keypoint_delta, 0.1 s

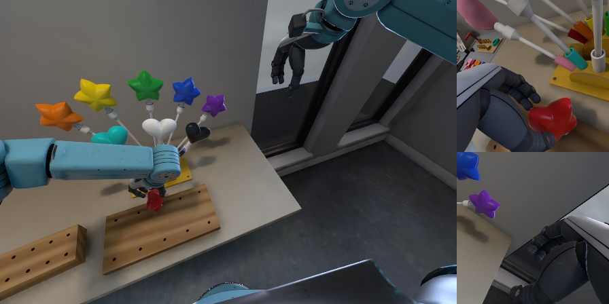R 136 204 405, 0 100 1, -23 -1 97, 49, tips 15 15 124, 24 79 125, 6 79 125. L -249 514 280, 0 100 0, 99 0 -12, 45, tips 15 -17 124, 24 -77 125, 6 -77 125. Base. Head -13 48. Camera 626, 0 74 67, 100 0 0

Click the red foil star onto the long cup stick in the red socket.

R500500500501500496498500505t500500500i500499500m500500500 L500506500505501500496501501t500501500i500500500m500500500 B500500500
